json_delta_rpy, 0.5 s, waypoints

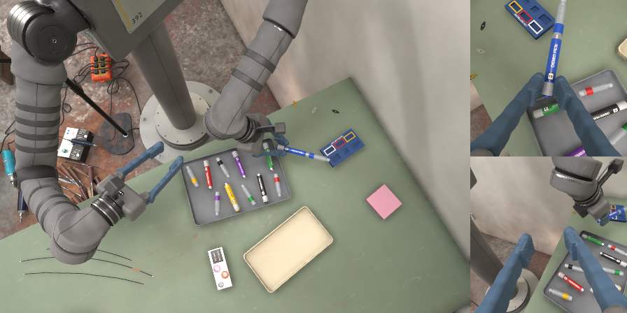R 409 -265 264, -3 93 -37, 99 6 9, 44. L 583 -32 103, 50 37 -79, 42 -89 -15, 13. Camera 649 -300 993, -16 18 -97, 76 65 -1

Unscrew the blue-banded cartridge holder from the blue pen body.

{"right": {"position": {"x": 58.2, "y": -23.7, "z": -22.6}, "rotation": {"roll": -12.8, "pitch": -3.9, "yaw": 5.0}}, "left": {"position": {"x": -26.8, "y": -66.3, "z": 24.0}, "rotation": {"roll": 7.6, "pitch": 3.8, "yaw": -34.7}, "grip": 0.00}}
